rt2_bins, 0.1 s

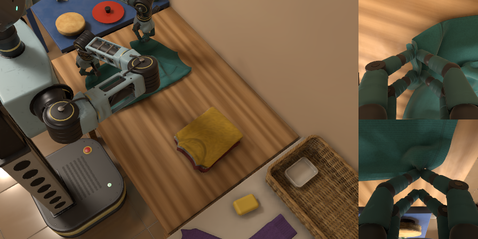R 283 156 48, 0 30 -95, -100 0 0, 0, tips 18 -4 132, 19 11 131, -19 5 133, -19 -4 133. L 561 156 78, 6 15 -99, 25 -96 -13, 0, tips 19 4 131, 19 -13 131, -19 -8 131, -19 8 131. Base. Camera 37 -725 1128, 33 37 -87, 81 -59 6

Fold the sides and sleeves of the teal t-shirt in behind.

0 128 124 130 134 128 128 255 128 128 128 128 128 128 128 128 128 128 128 128 128 121 130 132 128 122 255 128 128 128 128 128 128 128 128 128 128 128 128 128 128 128
